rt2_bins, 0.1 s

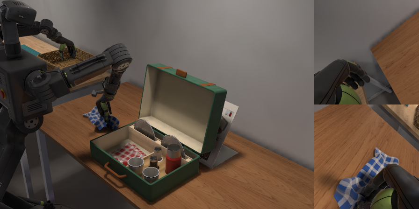R 401 -78 67, -1 -20 -98, -2 98 -20, 0, tips 16 34 124, 22 49 125, 4 49 125, -13 47 122, -28 49 110. L 445 321 275, 0 1 -100, -100 -1 0, 50, tips 15 -14 124, 21 -79 125, 4 -80 125, -13 -80 121, -28 -82 109. Base. Camera -541 -1508 1021, 60 65 -46, 74 -67 1

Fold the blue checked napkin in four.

0 128 125 121 130 128 127 255 128 128 128 128 128 128 128 128 128 128 128 128 128 128 128 128 128 128 128 128 128 120 128 128 128 128 128 128 128 128 128 128 128 128 128 128 128 128 128 128
